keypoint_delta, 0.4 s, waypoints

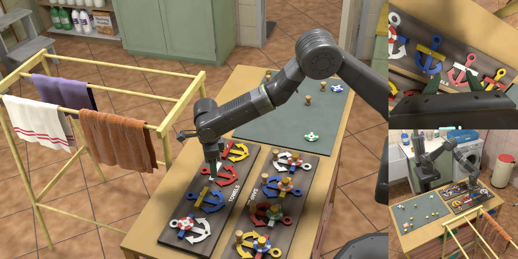R -57 1008 1016, -1 100 0, -12 0 99, 62. Base. Camera 1109, -7 64 77, 99 12 0

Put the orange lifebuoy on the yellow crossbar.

R571500640492500499510500500 B500500500
